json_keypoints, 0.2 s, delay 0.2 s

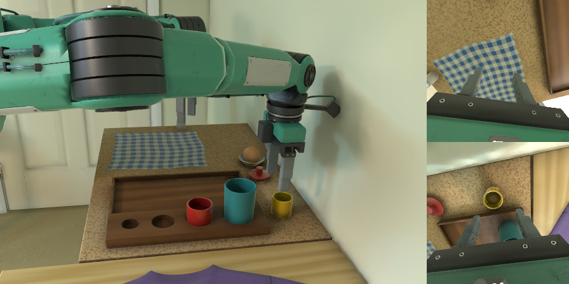R 715 -188 95, -1 -1 -100, 1 -100 1, 65. L 567 114 123, 0 0 -100, -50 -87 1, 56. Base. Camera 456 -858 462, 17 90 -39, 98 -17 3
{"right": {"points": [715.8, -187.8, 215.0, 714.5, -146.1, 94.7, 715.1, -230.8, 95.2]}, "left": {"points": [567.2, 114.7, 243.2, 548.0, 81.3, 123.4, 585.8, 147.1, 123.0]}, "base": [0.0, 0.0, 0.000]}

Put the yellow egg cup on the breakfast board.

{"right": {"points": [733.2, -176.6, 192.6, 733.0, -134.8, 72.4, 733.5, -219.5, 72.8]}, "left": {"points": [570.7, 225.1, 234.1, 551.3, 194.1, 114.2, 587.7, 257.3, 114.1]}}
